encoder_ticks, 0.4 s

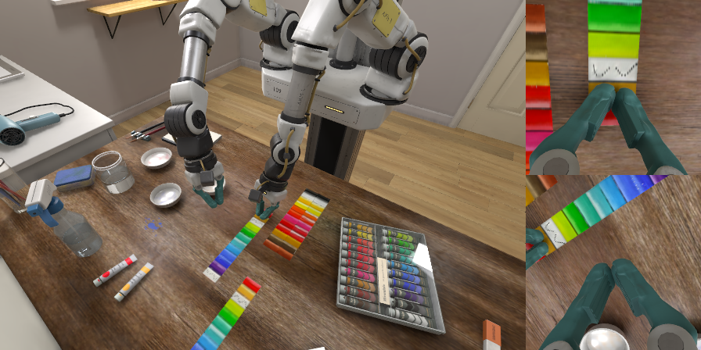R joints 6 58 29 78 -8 39 -60, 559 1 100, 9 34 -94, 97 -25 0, 0. L joints -22 49 -7 114 -33 -4 42, 468 70 15, 35 -6 -94, -17 -99 0, 0. Torso joints 632. Camera 790 324 552, -56 -44 -70, -62 79 0
2114,2704,2378,2940,1952,2491,1361,0,1797,2606,1974,3341,1674,2007,2527,0,632

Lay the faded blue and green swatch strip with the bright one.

2114,2704,2378,2940,1952,2493,1361,0,2007,2704,2153,3105,1620,2173,2427,0,632
